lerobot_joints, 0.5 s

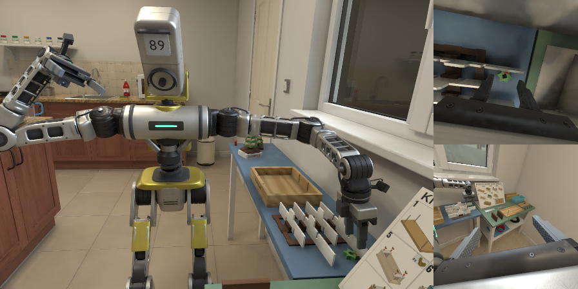R joints 59 71 30 138 -58 88 8, 230 -213 1236, 69 66 -29, 71 -56 42, 110. L joints 82 77 -87 84 -101 86 92, 426 530 847, 1 17 -99, 100 -9 0, 50. Torso joints 336. Base. Camera 976 74 1276, -95 11 -28, 11 99 3
{"right_j1.pos": 58.9, "right_j2.pos": 71.0, "right_j3.pos": 30.2, "right_j4.pos": 138.1, "right_j5.pos": -58.0, "right_j6.pos": 87.7, "right_j7.pos": 7.5, "right_grip.pos": 100, "left_j1.pos": 81.8, "left_j2.pos": 77.0, "left_j3.pos": -86.7, "left_j4.pos": 83.7, "left_j5.pos": -101.3, "left_j6.pos": 85.7, "left_j7.pos": 92.3, "left_grip.pos": 46, "t1.pos": 335.5, "forward.pos": 0.0, "left.pos": 0.0, "turn_left.pos": 0.0}

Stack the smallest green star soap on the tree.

{"right_j1.pos": 58.9, "right_j2.pos": 71.1, "right_j3.pos": 30.2, "right_j4.pos": 138.1, "right_j5.pos": -58.0, "right_j6.pos": 87.7, "right_j7.pos": 7.5, "right_grip.pos": 100, "left_j1.pos": 79.9, "left_j2.pos": 76.6, "left_j3.pos": -87.3, "left_j4.pos": 83.3, "left_j5.pos": -101.5, "left_j6.pos": 83.1, "left_j7.pos": 92.6, "left_grip.pos": 46, "t1.pos": 335.5, "forward.pos": -0.1, "left.pos": 0.0, "turn_left.pos": 0.0}
